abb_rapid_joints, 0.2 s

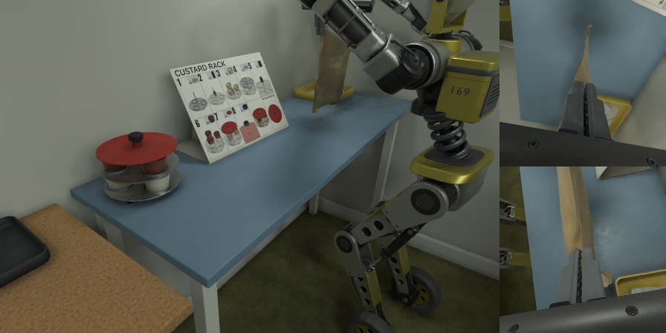R joints 107 43 -70 76 -53 103 -51, 452 -163 344, -11 56 -82, 98 19 0, 2. L joints 138 30 -105 88 -45 90 -22, 408 82 347, 4 -22 -97, 98 18 0, 2. Torso joints 351. Base. Camera -348 1077 463, 66 -59 -46, -66 -75 0
T_ROB_R: MoveAbsJ [106.7,42.6,-70.2,75.9,-52.6,103.4,-50.8], vmax, fine, tool0;
T_ROB_R: g_MoveTo 1.9;
T_ROB_L: MoveAbsJ [137.6,29.9,-105.0,88.1,-44.6,89.8,-22.1], vmax, fine, tool0;
T_ROB_L: g_MoveTo 1.8;
Set_torso [350.9];
Set_base [0.0,0.0,0.0];

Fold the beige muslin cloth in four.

T_ROB_R: MoveAbsJ [106.8,42.8,-70.2,75.7,-52.7,103.5,-50.7], vmax, fine, tool0;
T_ROB_R: g_MoveTo 0.0;
T_ROB_L: MoveAbsJ [137.8,30.2,-105.1,88.2,-44.6,90.3,-22.3], vmax, fine, tool0;
T_ROB_L: g_MoveTo 5.1;
Set_base [0.2,0.0,0.0];
